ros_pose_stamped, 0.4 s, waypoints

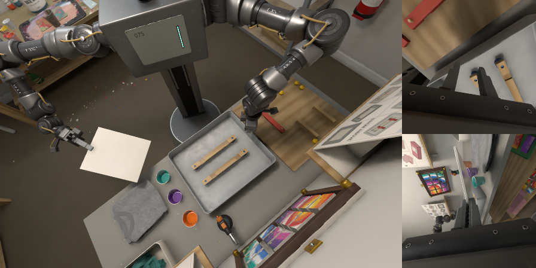R 384 -451 199, 63 71 -31, -14 -29 -95, 3. L 443 280 115, 0 0 -100, 92 -39 0, 36. Base. Camera 757 89 915, -39 -4 -92, 22 97 -14
right_pose: {position: {x: 0.3838, y: -0.4506, z: 0.1992}, orientation: {x: -0.769, y: 0.254, z: -0.231, w: 0.538}}
right_gripper: {position: 0.0030}
left_pose: {position: {x: 0.4434, y: 0.2798, z: 0.1152}, orientation: {x: 0.833, y: 0.554, z: 0.000, w: 0.002}}
left_gripper: {position: 0.0359}
base: {forward: 0.0000, left: 0.0000, turn_left: 0.000}

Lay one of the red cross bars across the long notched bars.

right_pose: {position: {x: 0.3836, y: -0.4497, z: 0.1993}, orientation: {x: -0.769, y: 0.255, z: -0.230, w: 0.540}}
right_gripper: {position: 0.0002}
left_pose: {position: {x: 0.4241, y: 0.3763, z: 0.0952}, orientation: {x: 0.939, y: 0.344, z: 0.001, w: -0.001}}
